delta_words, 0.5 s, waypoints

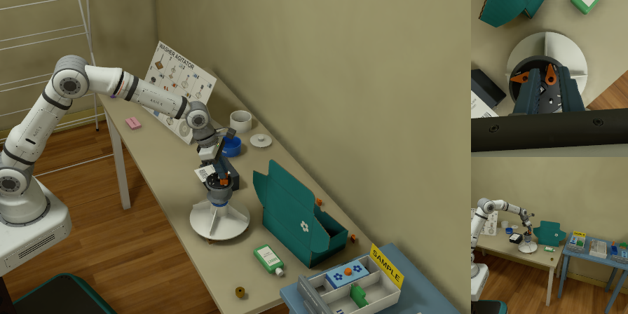R -29 1152 1362, 35 93 -8, -22 0 -97, 20. Base. Camera 1409, 1 62 78, 100 -1 0

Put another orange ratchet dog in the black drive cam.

R up 116 B500500500
